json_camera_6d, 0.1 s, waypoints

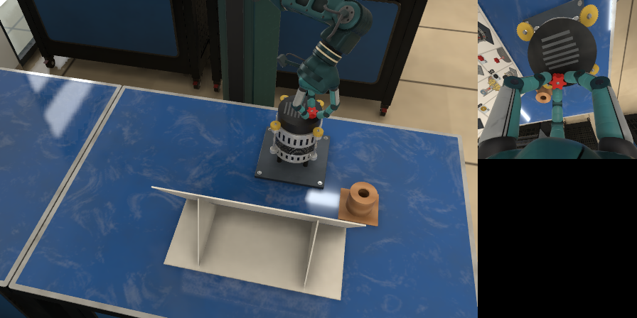R 181 -119 1081, 1 63 78, 86 -41 31, 25, tips 0 -20 151, 19 11 151, -17 10 152. Base. Camera 981, -1 -63 -78
{"arm": {"position": [0.181, -0.119, 1.081], "rotation": [-0.513, -0.663, 0.545, 0.858, -0.405, 0.315], "gripper": 0.025, "thumb": [0.000, -0.020, 0.151], "index": [0.019, 0.011, 0.151], "middle": [-0.017, 0.010, 0.152]}, "base": [0.000, 0.000, 0.000]}

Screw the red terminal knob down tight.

{"arm": {"position": [0.181, -0.119, 1.080], "rotation": [-0.307, -0.737, 0.602, 0.952, -0.244, 0.186], "gripper": 0.010, "thumb": [0.000, -0.016, 0.149], "index": [0.013, 0.008, 0.148], "middle": [-0.011, 0.007, 0.149]}, "base": [0.000, 0.000, 0.000]}
